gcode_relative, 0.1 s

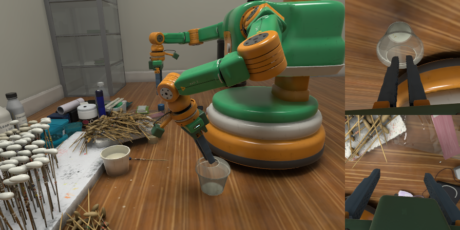R 397 -227 180, 0 -1 -100, 0 -100 1, 80. L 214 265 105, -40 -18 -90, 42 -91 -1, 12. Camera 268 829 428, 7 -94 -33, -100 -6 -4

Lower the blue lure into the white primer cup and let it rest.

T2 G91 G1 X8.6 Y-5.5 Z9.5 A0.9 B-2.3 C-1.0 S12.2
